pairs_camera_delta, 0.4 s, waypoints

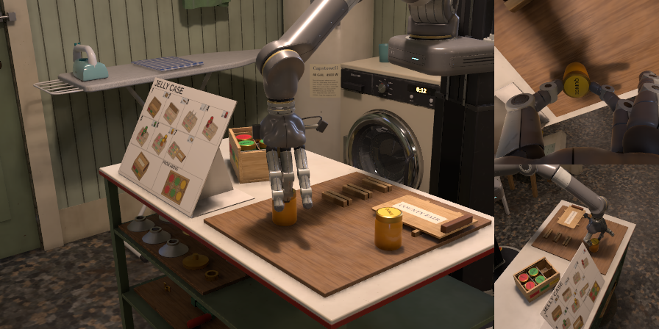R 82 53 1395, 5 95 31, 12 30 -95, 46, tips 0 -36 175, 30 113 166, 0 33 177, -30 113 166. Base. Camera 610, -4 -94 -33

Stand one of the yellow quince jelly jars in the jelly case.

position x=-4 y=-60 z=+16 grip=-15 thumb thumb_x=+0 thumb_y=+22 thumb_z=-7 index index_x=+0 index_y=-7 index_z=+5 middle middle_x=+0 middle_y=-32 middle_z=-11 ring ring_x=+0 ring_y=-13 ring_z=+8 | base forward=+0 left=+0 turn_left=+0.0
